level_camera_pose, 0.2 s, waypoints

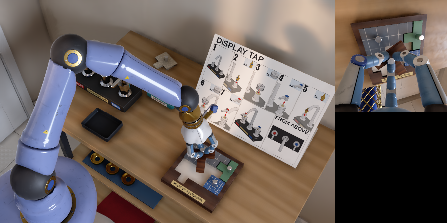R 105 1127 707, 24 97 -5, 30 -12 -95, 9, tips 0 -13 145, 10 6 144, -12 6 145. Base. Camera 1212, 0 79 61, 100 0 0
R526782427524597495530488405009t500500500i500500500m500500500 B500500500

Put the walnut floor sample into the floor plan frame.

R528782424522597492514489402000t499514492i486491491m519489487
